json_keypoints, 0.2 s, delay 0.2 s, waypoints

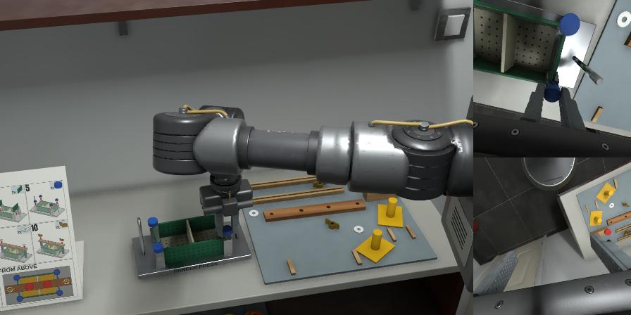R 381 -62 451, 0 0 -100, 0 100 0, 110. L 343 571 94, 1 0 -100, 26 -97 0, 23. Base. Camera -712 527 1066, 81 2 -59, 1 -100 -1
{"right": {"points": [381.4, -61.8, 570.6, 381.3, -126.7, 450.6, 381.3, 3.3, 450.6]}, "left": {"points": [342.5, 571.7, 214.4, 349.0, 550.7, 94.5, 337.9, 592.1, 94.3]}, "base": [0.0, 0.0, 0.000]}

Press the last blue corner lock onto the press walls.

{"right": {"points": [381.5, -62.0, 570.4, 381.3, -126.9, 450.4, 381.3, 3.1, 450.5]}, "left": {"points": [343.6, 571.5, 217.8, 346.2, 561.9, 97.8, 340.7, 581.6, 97.9]}}
